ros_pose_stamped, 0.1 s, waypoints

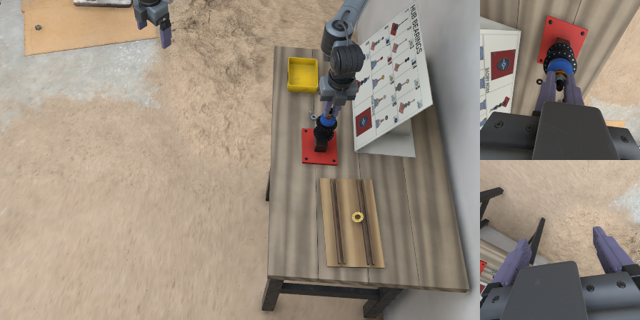R 579 -93 1097, 0 0 -100, 0 -100 0, 94. L 362 405 1009, 0 0 -100, 74 -67 0, 16. Base. Camera 1227 813 2153, -41 -35 -84, -70 72 5
right_pose: {position: {x: 0.5789, y: -0.0931, z: 1.0968}, orientation: {x: 1.000, y: 0.000, z: 0.000, w: 0.000}}
right_gripper: {position: 0.0940}
left_pose: {position: {x: 0.3615, y: 0.4050, z: 1.0085}, orientation: {x: -0.914, y: -0.407, z: 0.002, w: 0.000}}
left_gripper: {position: 0.0161}
base: {forward: 0.0000, left: 0.0000, turn_left: 0.000}

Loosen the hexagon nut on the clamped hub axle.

right_pose: {position: {x: 0.5785, y: -0.0929, z: 1.0965}, orientation: {x: 1.000, y: 0.000, z: 0.000, w: 0.000}}
left_pose: {position: {x: 0.3617, y: 0.4052, z: 1.0081}, orientation: {x: -0.796, y: -0.605, z: 0.002, w: 0.000}}
left_gripper: {position: 0.0001}
